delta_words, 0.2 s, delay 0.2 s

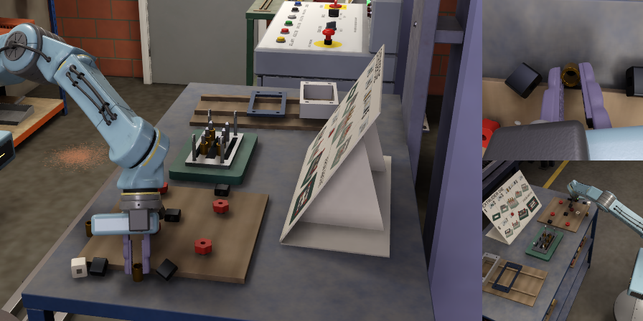R -159 591 850, 4 88 -46, -100 0 -8, 16. Base. Camera 615, 0 43 90, 100 0 0

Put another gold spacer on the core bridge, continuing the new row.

R right 4 up 33 away 17 ccw 2 close 16 B500500500
